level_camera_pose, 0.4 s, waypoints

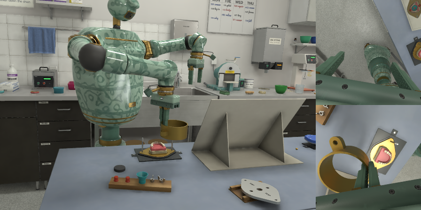R 35 282 989, -1 100 0, -78 -1 63, 4. L 206 148 1367, 0 100 0, -51 0 -86, 110. Base. Camera 443, 1 20 98, 100 -4 0
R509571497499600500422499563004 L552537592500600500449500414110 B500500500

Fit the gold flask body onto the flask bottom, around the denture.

R501573522499600500467500594000
